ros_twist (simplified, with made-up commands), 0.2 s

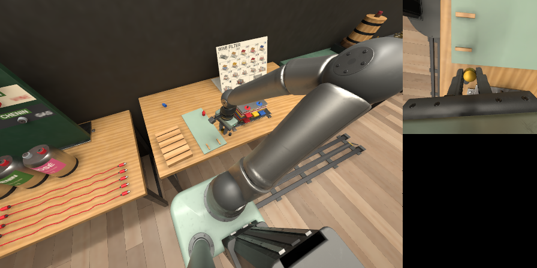R 335 -162 79, 0 0 -100, 97 24 0, 23. Base. Camera -4 121 677, 51 -23 -83, -41 -91 0

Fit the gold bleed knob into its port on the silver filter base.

twist: {linear: {x: 0.030, y: -0.105, z: 0.241}, angular: {x: -0.02, y: -0.01, z: -0.22}}
gripper: {position: 0.000}
cmd_vel: {linear: {x: 0.000, y: 0.000}, angular: {z: 0.00}}
